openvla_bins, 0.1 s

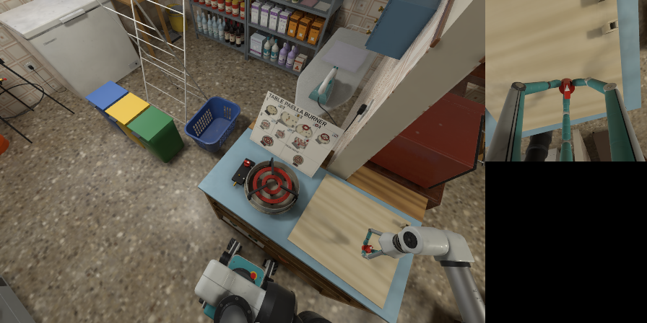R 527 369 825, 1 48 88, 11 87 -47, 26, tips 0 -18 198, 17 10 199, -17 10 199. Base. Camera 1798, -1 -48 -88

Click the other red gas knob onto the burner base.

119 111 135 127 132 136 16 128 128 128 128 128 128 128 129 128 128 128 128
